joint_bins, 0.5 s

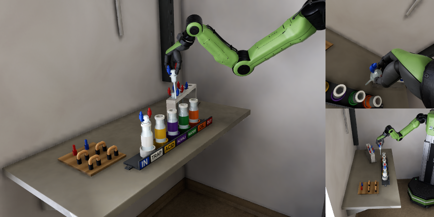R joints 38 35 95 -112 48, 552 -453 1075, 1 0 -100, 43 -90 0, 17, tips 15 32 124, 25 65 126, 6 61 124, -10 43 56. Torso joints 756. Base. Camera 977 732 1344, -28 -90 -33, -95 31 -4

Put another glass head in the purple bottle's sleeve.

126 115 135 135 109 5 129 129 128 128 128 128 128 128 128 128 128 128 128 128 128 128
